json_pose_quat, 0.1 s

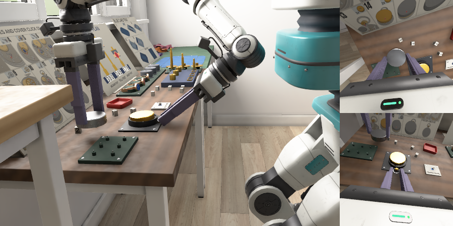R 433 61 19, 79 -6 -62, -7 -100 0, 24. L 597 144 62, -1 0 -100, -18 -98 0, 69. Base. Camera 337 804 272, 11 -95 -31, -99 -9 -6
{"right": {"position": [0.433, 0.061, 0.019], "rotation": [0.015, 0.898, -0.031, 0.438], "gripper": 0.024}, "left": {"position": [0.597, 0.144, 0.062], "rotation": [0.001, -0.996, 0.090, 0.006], "gripper": 0.069}, "base": [0.000, 0.000, 0.000]}

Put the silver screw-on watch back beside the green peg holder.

{"right": {"rotation": [0.014, 0.898, -0.032, 0.438], "gripper": 0.014}, "left": {"position": [0.610, 0.155, 0.062], "rotation": [-0.002, -0.985, 0.172, 0.002], "gripper": 0.060}}
